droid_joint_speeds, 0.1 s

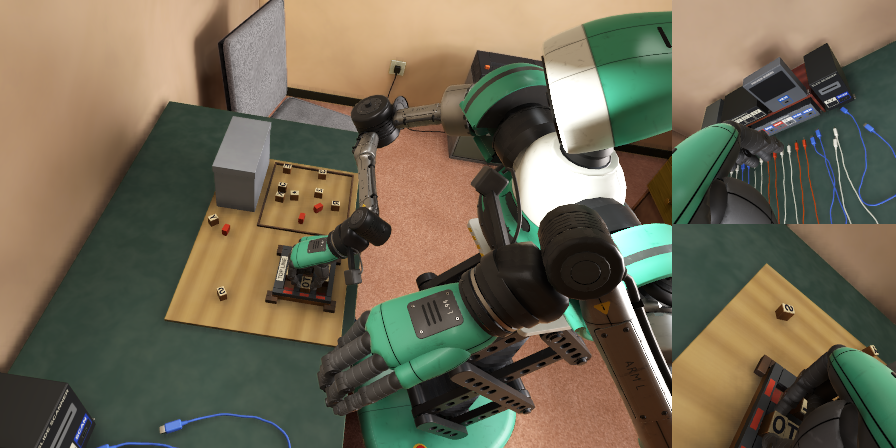R joints 59 37 -79 119 23 -96 93, 436 -72 50, 0 0 -100, 96 -30 0, 8, tips 15 30 124, 16 60 126, 7 45 63, -11 43 56, -22 42 51. L joints 104 68 -53 109 84 -104 37, 438 301 450, 0 0 -100, -100 0 0, 96, tips 15 12 123, 21 -106 124, 4 -106 125, -13 -107 122, -28 -104 102. Torso joints 282. Base. Camera 583 498 902, -21 -64 -74, -98 18 12

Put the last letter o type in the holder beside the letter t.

[0.00, 0.00, 0.00, 0.00, 0.00, 0.00, 0.00, 1.00, -0.009, -0.112, 0.029, -0.018, 0.107, 0.040, 0.000, 0.000, 0.000, 0.000, 0.000, 0.000, 0.000, 0.000, 0.000, 0.00, 0.00, 0.00, 0.00, 0.00, 0.00, 0.00, 0.00, 0.000, 0.000, 0.000, 0.000, 0.000, 0.000, 0.000, 0.000, 0.000, 0.000, 0.000, 0.000, 0.000, 0.000, 0.000, 0.000, 0.000, 0.000, 0.00]
